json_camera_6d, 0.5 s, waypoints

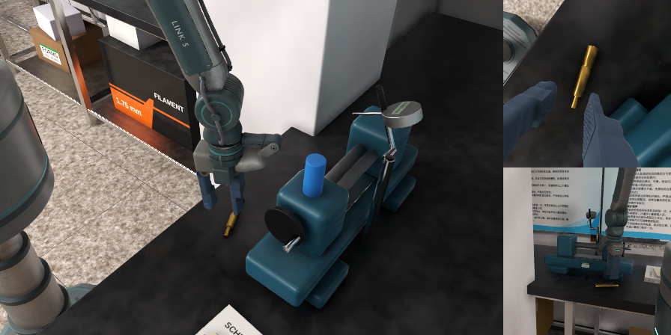R -34 76 890, 7 75 66, 97 11 -23, 40. Camera 1579, 0 -74 -68
{"arm": {"position": [-0.034, 0.076, 0.890], "rotation": [0.243, -0.658, 0.713, 0.967, 0.111, -0.228], "gripper": 0.040}}

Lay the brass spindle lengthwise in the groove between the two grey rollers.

{"arm": {"position": [-0.033, 0.079, 0.892], "rotation": [0.277, -0.653, 0.705, 0.958, 0.128, -0.257], "gripper": 0.037}}
